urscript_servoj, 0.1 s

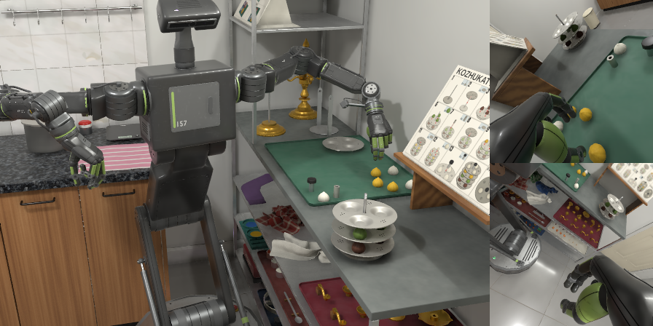R joints 74 100 -61 122 118 -85 -50, 277 -378 224, -7 -22 -97, 26 94 -23, 18, tips 15 31 124, 23 63 126, 6 63 125, -10 40 66, -21 39 60. L joints 79 124 -100 90 134 -51 -79, 193 633 104, 4 9 -100, -92 39 0, 48, tips 15 -15 124, 24 -78 125, 6 -78 125, -10 -40 66, -21 -39 59. Torso joints 458. Base. Camera 1650 -538 800, -84 38 -37, 42 91 -1
servoj([1.2871, 1.7474, -1.0640, 2.1300, 2.0602, -1.4758, -0.8786]) # right
rq_move(208) # right
set_thumb([0.015, 0.031, 0.124]) # right
set_index([0.023, 0.063, 0.126]) # right
set_middle([0.006, 0.063, 0.125]) # right
set_ring([-0.010, 0.040, 0.066]) # right
set_little([-0.021, 0.039, 0.060]) # right
servoj([1.3738, 2.1638, -1.7440, 1.5759, 2.3335, -0.8983, -1.3813]) # left
rq_move(127) # left
set_thumb([0.015, -0.015, 0.124]) # left
set_index([0.024, -0.078, 0.125]) # left
set_middle([0.006, -0.078, 0.125]) # left
set_ring([-0.010, -0.040, 0.066]) # left
set_little([-0.021, -0.039, 0.059]) # left
set_torso([0.458])
set_base([0.000, 0.000, 0.0000])

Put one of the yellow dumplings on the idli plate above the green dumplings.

rq_move(209) # right
set_thumb([0.015, 0.032, 0.124]) # right
set_ring([-0.010, 0.041, 0.066]) # right
servoj([1.4445, 2.1419, -1.8453, 1.4159, 2.4195, -0.9760, -1.4447]) # left
rq_move(128) # left
set_thumb([0.015, -0.016, 0.124]) # left
set_ring([-0.010, -0.041, 0.066]) # left
set_base([0.000, 0.000, -0.0002])
